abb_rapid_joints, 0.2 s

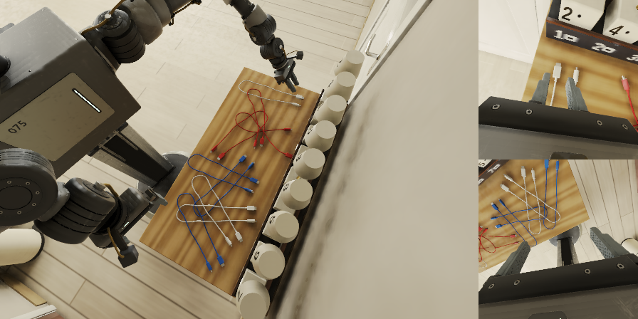R joints 124 6 -101 102 -75 32 -172, 456 -31 1210, 0 0 -100, 0 -100 0, 110. L joints 84 96 -125 90 -12 -7 -80, 396 737 917, 59 19 -79, 31 -95 0, 30. Torso joints 825. Camera 668 110 1728, -26 23 -94, 74 67 -4
T_ROB_R: MoveAbsJ [124.4,5.6,-101.1,102.2,-74.8,31.8,-172.5], vmax, fine, tool0;
T_ROB_R: g_MoveTo 110.0;
T_ROB_L: MoveAbsJ [83.9,95.9,-124.6,89.9,-11.9,-7.1,-79.8], vmax, fine, tool0;
T_ROB_L: g_MoveTo 29.8;
Set_torso [824.7];

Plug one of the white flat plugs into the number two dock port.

T_ROB_R: MoveAbsJ [124.4,5.6,-101.1,102.3,-74.8,31.8,-172.4], vmax, fine, tool0;
T_ROB_L: MoveAbsJ [83.2,95.2,-125.7,89.4,-10.0,-7.3,-79.2], vmax, fine, tool0;
